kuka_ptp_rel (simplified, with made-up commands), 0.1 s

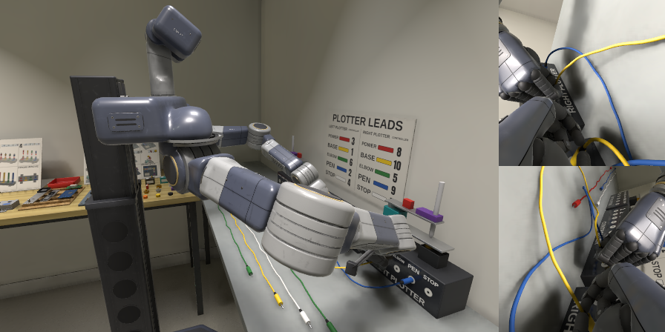R joints 65 86 -113 82 -38 36 60, 545 -270 39, 55 4 -83, -1 100 4, 0, tips 19 38 103, 20 52 106, 6 44 63, -10 42 56, -22 42 51. L joints 0 85 -107 74 61 -36 -11, 539 -142 45, 55 10 -83, 0 99 12, 1, tips 17 -34 106, 19 -56 108, 6 -44 73, -10 -40 65, -21 -39 58. Torso joints 527. Base. Camera 39 -736 486, 29 92 -27, 95 -30 -1

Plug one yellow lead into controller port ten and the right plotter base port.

L: PTP_REL {A1 -0.01, A2 0.00, A3 0.04, A4 -0.38, A5 0.48, A6 0.14, A7 -0.60}
L: GRIP(0.2)
L: SET_thumb({thumb_x 0.1, thumb_y -2.0, thumb_z -1.4})
L: SET_index({index_x 0.3, index_y 1.6, index_z -0.9})
L: SET_middle({middle_x 0.0, middle_y -0.1, middle_z -1.4})
L: SET_ring({ring_x 0.0, ring_y 0.0, ring_z -1.3})
